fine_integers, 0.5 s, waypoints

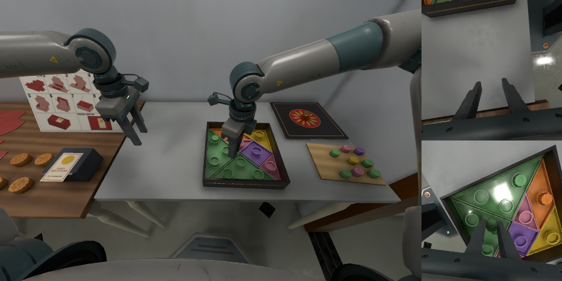R 445 -56 877, 0 -1 -100, 87 -50 1, 27. L 451 276 931, 0 0 -100, -100 -3 0, 49. Base. Camera 133 7 1289, 66 5 -75, 7 -100 0
44541,-5631,87738,27080,15734,-106,2681,45070,27587,93090,22573,-21837,-29,4907,0,0,0

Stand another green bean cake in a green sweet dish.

44006,1295,87288,26540,16766,-93,2633,45064,27538,93077,22656,-21738,-39,4907,10,76,0
